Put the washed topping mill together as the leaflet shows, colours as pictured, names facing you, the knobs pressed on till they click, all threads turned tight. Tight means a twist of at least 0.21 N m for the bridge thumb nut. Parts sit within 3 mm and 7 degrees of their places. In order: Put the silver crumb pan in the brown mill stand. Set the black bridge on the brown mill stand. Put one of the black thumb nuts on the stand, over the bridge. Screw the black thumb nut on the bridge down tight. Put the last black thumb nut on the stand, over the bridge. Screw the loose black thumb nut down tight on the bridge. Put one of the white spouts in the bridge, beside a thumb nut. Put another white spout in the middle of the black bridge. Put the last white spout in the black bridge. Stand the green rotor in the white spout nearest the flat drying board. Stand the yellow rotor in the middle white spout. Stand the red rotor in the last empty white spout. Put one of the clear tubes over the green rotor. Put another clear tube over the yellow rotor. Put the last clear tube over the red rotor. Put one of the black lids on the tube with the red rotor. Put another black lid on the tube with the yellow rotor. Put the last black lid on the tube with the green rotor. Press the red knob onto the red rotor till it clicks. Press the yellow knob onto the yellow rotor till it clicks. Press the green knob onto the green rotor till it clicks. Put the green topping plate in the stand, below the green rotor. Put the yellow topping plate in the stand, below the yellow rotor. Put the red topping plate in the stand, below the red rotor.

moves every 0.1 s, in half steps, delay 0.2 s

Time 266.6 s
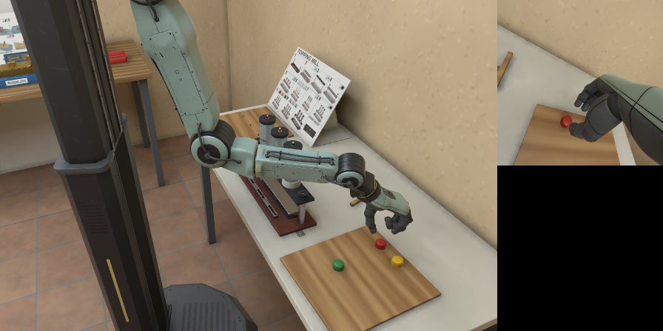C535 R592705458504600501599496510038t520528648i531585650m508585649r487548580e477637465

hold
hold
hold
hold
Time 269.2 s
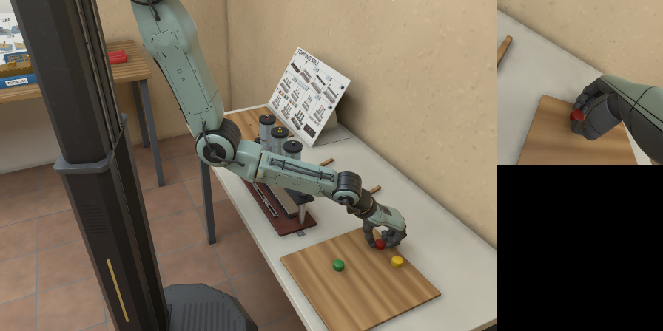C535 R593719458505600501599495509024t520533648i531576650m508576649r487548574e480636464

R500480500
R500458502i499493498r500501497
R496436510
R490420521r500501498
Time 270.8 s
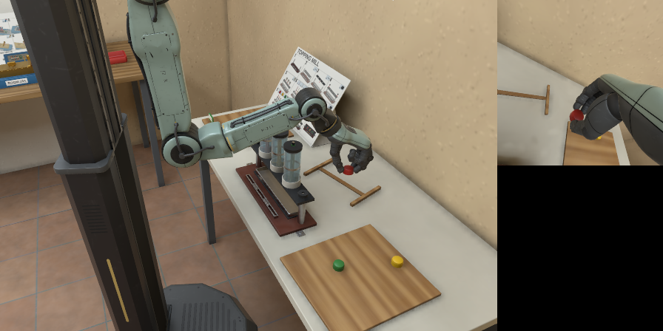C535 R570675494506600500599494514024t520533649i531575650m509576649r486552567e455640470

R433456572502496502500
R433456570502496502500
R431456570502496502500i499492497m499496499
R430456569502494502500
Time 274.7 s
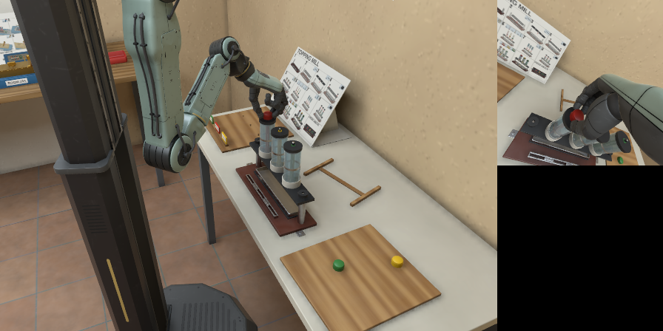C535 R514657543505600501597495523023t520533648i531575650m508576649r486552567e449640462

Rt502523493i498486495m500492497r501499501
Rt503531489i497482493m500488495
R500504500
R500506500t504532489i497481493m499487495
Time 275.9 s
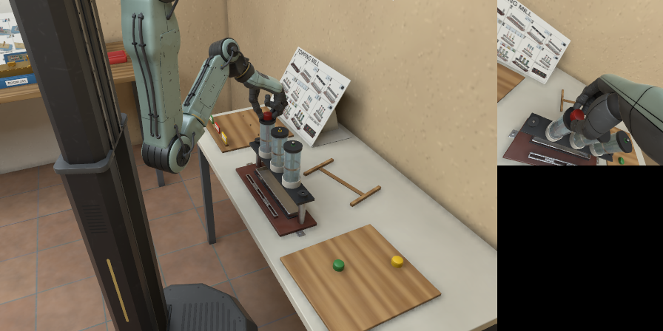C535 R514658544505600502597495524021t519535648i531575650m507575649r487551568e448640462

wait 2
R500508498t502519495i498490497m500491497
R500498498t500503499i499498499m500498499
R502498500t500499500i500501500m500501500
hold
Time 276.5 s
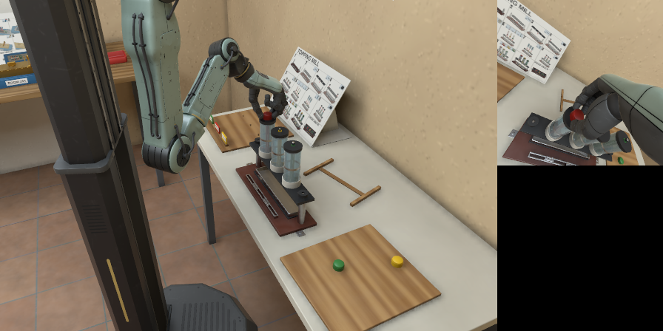C535 R514658543505600502597495524022t520534648i532575650m508575649r487551568e448640462

Ri500501500m500501500
Rt500500499i500501500m500501500
Rt500497500i500504500m500504500
R500500500t500493500i499510500m500508500r500498505
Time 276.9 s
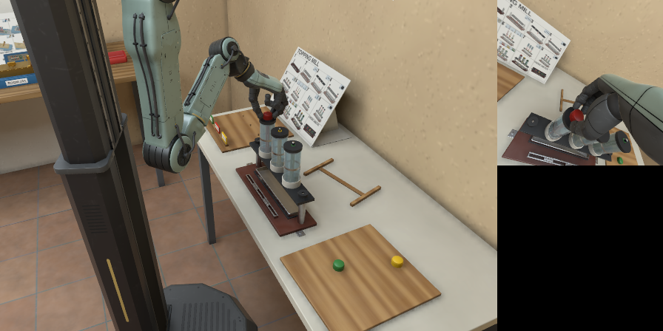C535 R514658543505600501597495524026t520532648i532577650m508577650r487551568e448640462

Rr500497507
Rt500497500i499505499r500497508
Rt500501500r500499507
Ri500499500
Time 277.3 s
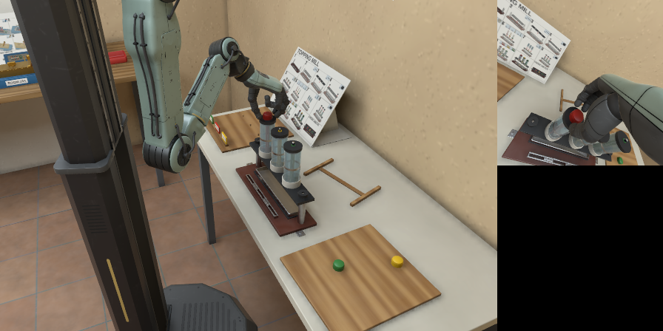C535 R514658543505600501597495524040t520526648i531586650m508584650r487549573e448640462

R500496500
R500478500r500500501
R505456497r500500501
R517444481
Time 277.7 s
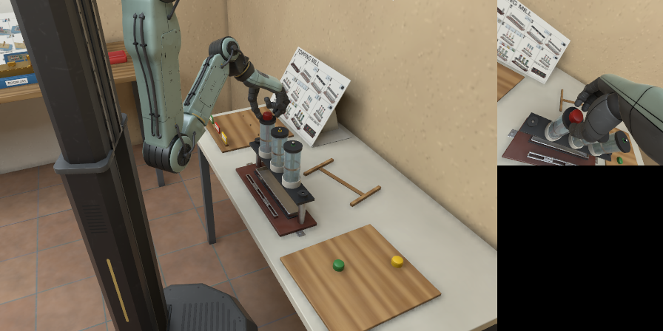C535 R514657543505600501597495524039t520527648i531585650m508585650r487548579e448640462

R533444461500504502500
R548464441500506502500
R561488427498506500500
R566508422498506498500
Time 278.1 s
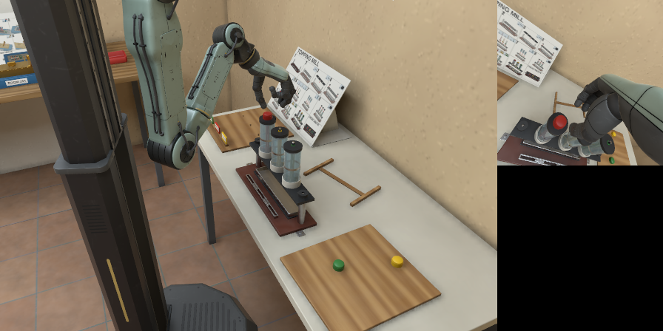C535 R518646539505600502597495523039t520528648i531585650m508585650r487548580e450640467

R566520422500508498500
R564528423500508498500
R564530423498506498500
R564530423498506498500
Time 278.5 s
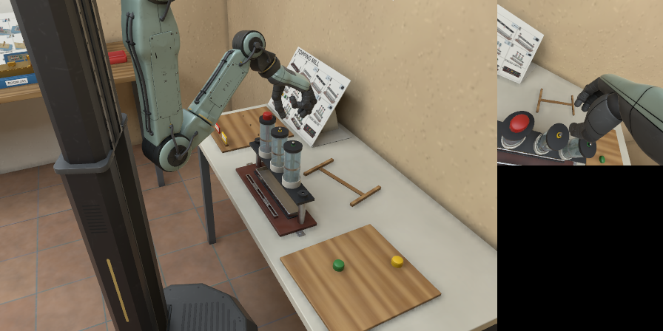C535 R533647521504600502598495517039t520528648i531585650m508585650r487548580e447640465

R566532422498508498500
R568532420498508498500
R568532420498508498500
R568532420498508498500
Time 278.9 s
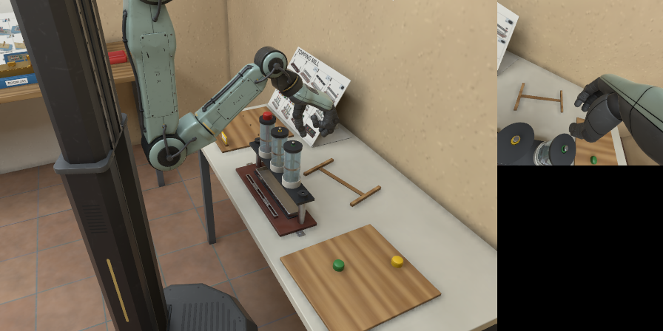C535 R546653506504600501599496513039t520528648i531585650m508585650r487548580e445640467

R568532420498508498500
R568532420498508500500
R568532420498508500500
R568534422498508498500
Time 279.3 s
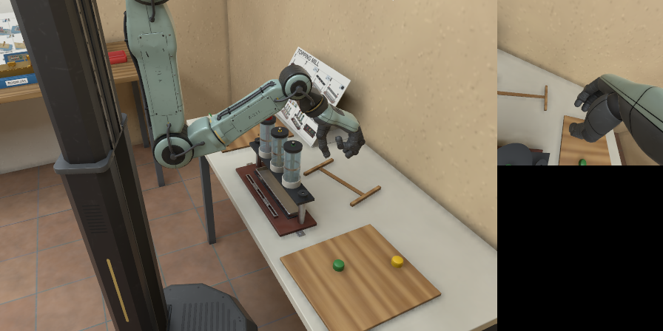C535 R562661486504600501600496508039t520528648i531585650m508585650r487548580e451640469

R566538422498508498500
R566542424498506498500
R566544424498506498500
R563552427500508498500
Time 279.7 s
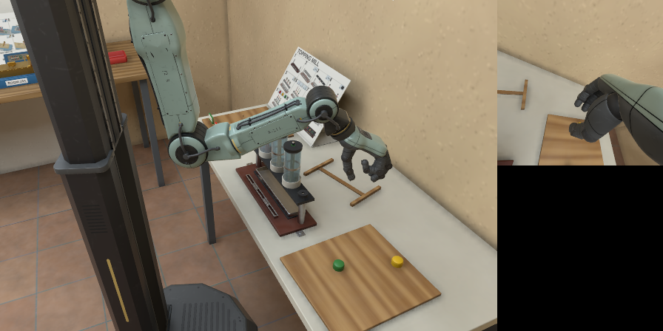C535 R577668468504600500600496502039t520528648i531585650m508585650r487548580e462640469

R560558431500508498500
R555568436498506500500
R550576444498506500500
R542584452
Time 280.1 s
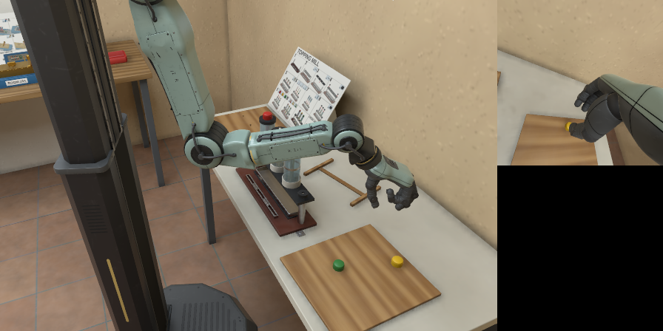C535 R591680453504600501600496498039t520528648i531585650m508585650r487548580e473638465

R533592461498504498500
R522590475
R510582488
R505564497
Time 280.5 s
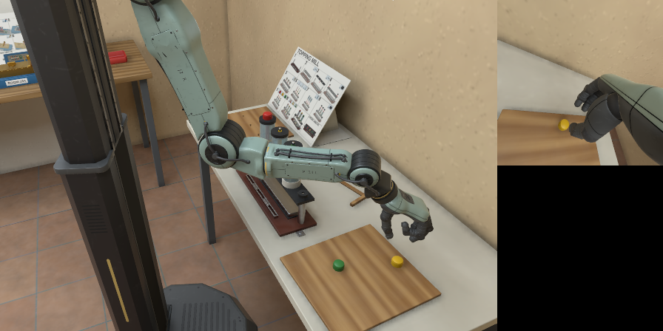C535 R599699442504600500600496495039t520528648i531585650m508585650r487548580e483635461

R500546502
R499526504
R500510502
hold
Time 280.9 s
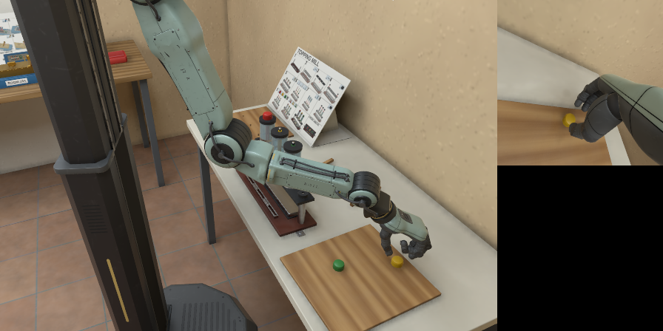C535 R600711441504600500600496494039t520528648i531585650m508585650r487548580e487634460

hold
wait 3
R500520502
R502536502t500501500i500498500m501499500
R502538502t500504500i500495500m501496500
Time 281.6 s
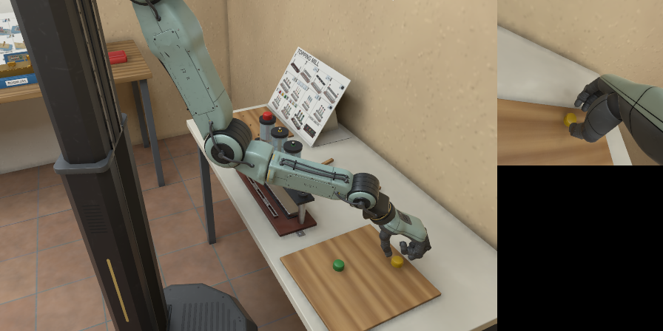C535 R600711441505600500600495494039t520528648i531585650m508585650r487548580e487634460

R500528500i500495500
R498518500t500504500i500494500m500495500
Rt500503500i500494500m500495500
Ri500494500m500495500
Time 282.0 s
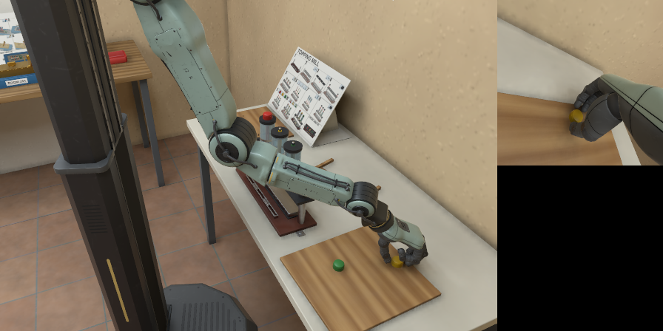C535 R600719442504600500600496495032t520530648i531581650m509582650r487548580e490633459

Rt499499500i500499500m500495500
Rm500495500
Rt500502500i499497499m499500500
Rt500508499i499494499m499499499r500500498
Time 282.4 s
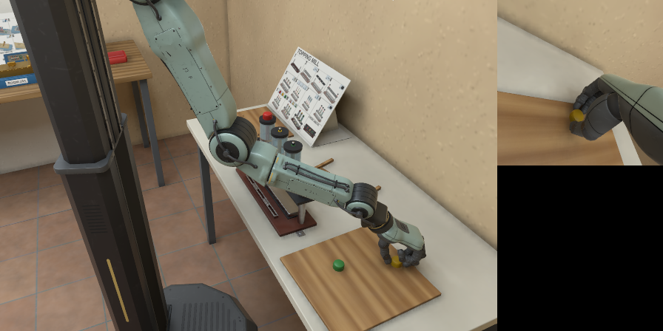C535 R600719442505600500600495494027t520531649i531577651m509577650r487548580e490632459

Rt501513497i499492498m499497498r500500496
Rt501514497m500495498
Ri499492498m500495498r500500496
Rr500500497
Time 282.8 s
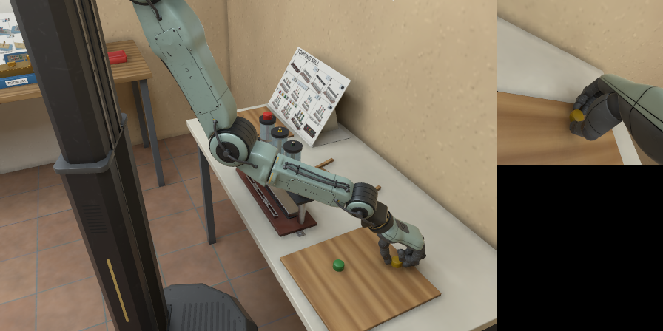C535 R600719442505600500600495494025t520532649i531575650m508576650r487548578e490632459

Rr500500497
Rr500501497
hold
Rr500501497
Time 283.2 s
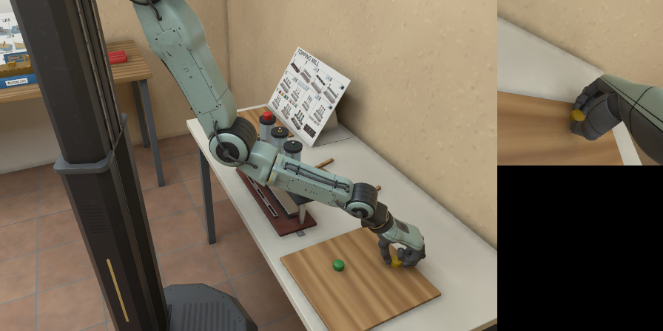C535 R600719442505600500600495494024t520532648i531575650m508576649r487548573e490632459

R500500500
R500482502t500513497r500501497
R498458502
R493436507500498498500
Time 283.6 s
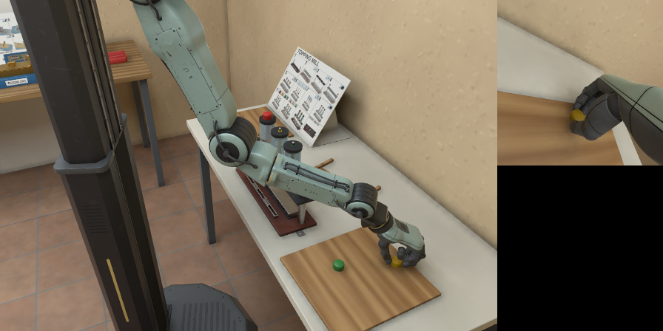C535 R600719442505600500600495494024t520532648i531575650m508576649r487549570e490632459

R483424515500494500500t501513497r499502499
R471418530500488500500
R460418542500482500500
R453426551500478502500
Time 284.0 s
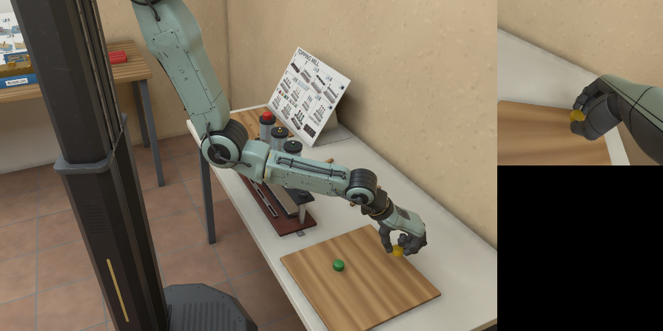C535 R599709443506600500600494496024t519532648i531575650m508576649r487550568e483635461

R448432556500474502500
R441438561502474502500
R438444565502472502500
R438448567502472502500
